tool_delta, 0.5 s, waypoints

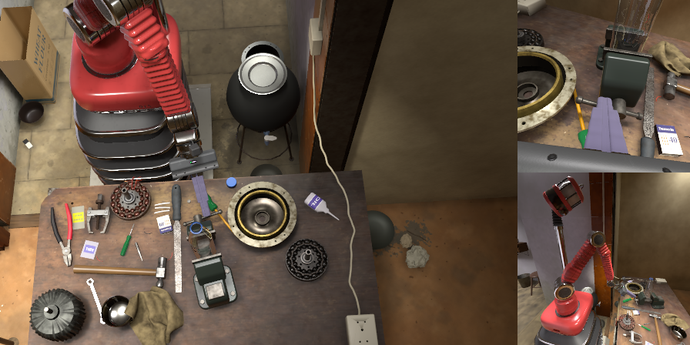R -178 1563 539, 20 60 -78, -97 -1 -26, 0. Camera 2101, -2 92 39, 100 2 0

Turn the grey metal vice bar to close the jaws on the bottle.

R495497498501499499500
